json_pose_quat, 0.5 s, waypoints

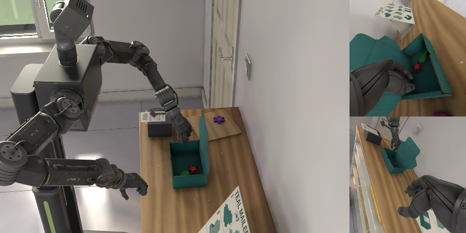R 298 -299 217, 4 4 -100, 74 67 5, 36, tips 13 15 104, 17 64 105, 4 63 105, -11 64 102, -23 66 92. L 439 133 98, 17 12 -98, -56 83 0, 6, tips 13 -31 105, 20 -53 105, 5 -46 105, -8 -34 55, -18 -33 50. Base. Camera 548 -1411 1397, -7 79 -60, 100 8 -2
{"right": {"position": [0.298, -0.299, 0.217], "rotation": [0.010, 0.407, 0.913, 0.024], "gripper": 0.036, "thumb": [0.013, 0.015, 0.104], "index": [0.017, 0.064, 0.105], "middle": [0.004, 0.063, 0.105], "ring": [-0.011, 0.064, 0.102], "little": [-0.023, 0.066, 0.092]}, "left": {"position": [0.439, 0.133, 0.098], "rotation": [0.100, -0.291, 0.951, 0.032], "gripper": 0.006, "thumb": [0.013, -0.031, 0.105], "index": [0.020, -0.053, 0.105], "middle": [0.005, -0.046, 0.105], "ring": [-0.008, -0.034, 0.055], "little": [-0.018, -0.033, 0.050]}, "base": [0.000, 0.000, 0.000]}

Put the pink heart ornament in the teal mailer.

{"right": {"gripper": 0.037, "thumb": [0.012, 0.014, 0.105], "index": [0.017, 0.063, 0.105], "ring": [-0.011, 0.063, 0.102]}, "left": {"position": [0.437, 0.144, 0.097], "rotation": [0.098, -0.338, 0.935, 0.037], "gripper": 0.022, "thumb": [0.013, -0.019, 0.105], "index": [0.020, -0.059, 0.105], "middle": [0.005, -0.059, 0.105], "ring": [-0.009, -0.034, 0.056], "little": [-0.017, -0.033, 0.050]}}
